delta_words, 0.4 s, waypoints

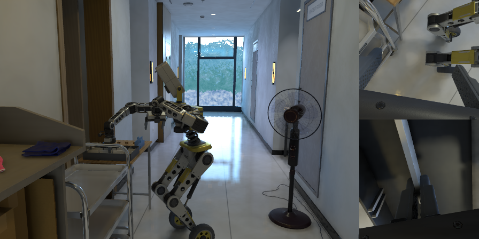R -528 590 2167, 1 100 0, 12 0 99, 6. L -163 339 1858, -17 84 52, 95 1 31, 99. Base. Camera 1312, 0 15 99, 100 0 0

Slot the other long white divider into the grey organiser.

R right 1 down 10 tipaway 0 close 6 L right 0 B500500500
